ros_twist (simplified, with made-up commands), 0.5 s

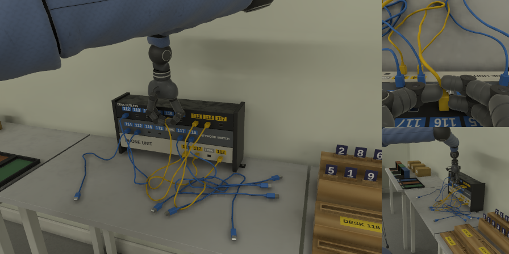R 805 -252 180, 11 4 -99, 11 99 6, 1, tips 0 -15 158, 15 2 160, -15 14 161. Base. Camera -197 -680 624, 87 29 -39, 30 -95 -4

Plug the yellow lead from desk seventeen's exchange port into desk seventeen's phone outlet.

twist: {linear: {x: 0.009, y: 0.000, z: 0.001}, angular: {x: 0.00, y: 0.00, z: 0.00}}
gripper: {position: 0.000}
thumb: {thumb_x: 0.000, thumb_y: 0.000, thumb_z: 0.000}
index: {index_x: 0.000, index_y: 0.000, index_z: 0.000}
middle: {middle_x: 0.000, middle_y: 0.000, middle_z: 0.000}
cmd_vel: {linear: {x: -0.001, y: 0.000}, angular: {z: -0.001}}
